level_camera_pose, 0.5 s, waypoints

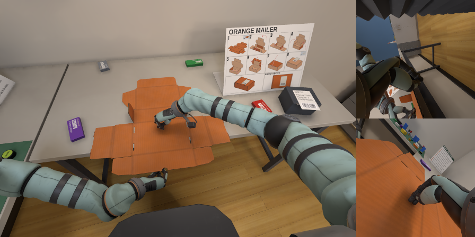R -65 576 382, -18 98 -1, -98 -18 -4, 0, tips 10 52 97, 17 32 100, 4 34 100. L -63 603 202, 4 65 76, -100 0 4, 0, tips 10 -36 101, 19 -37 104, 4 -42 106. Base. Head -8 49. Camera 587, 1 80 60, 100 -1 0
R484644346482598499402482496000t500500500i500500500m500500500 L484651301504565576400500504000t500500500i500500500m500500500 B500500500 E500500

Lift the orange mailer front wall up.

R484646345483598499402483496000t501486507i503508503m499507504 L484635310505577564400502505000t503481491i499510495m501509495
